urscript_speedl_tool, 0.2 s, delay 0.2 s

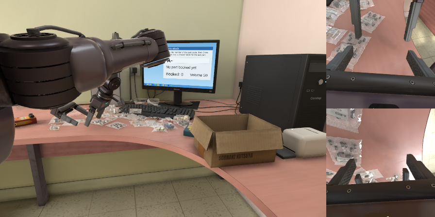R -324 279 809, -47 88 6, -13 0 -99, 100. L -382 276 818, 87 49 -7, -11 5 -99, 105. Camera 321, 0 26 96, 100 -1 0

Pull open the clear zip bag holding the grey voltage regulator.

speedl(in_tool([-0.002, 0.000, 0.001, 0.00, 0.00, 0.00]), a=5) # right
rq_move(24) # right
speedl(in_tool([-0.008, 0.055, -0.073, 0.50, -0.12, -0.44]), a=5) # left
rq_move(139) # left
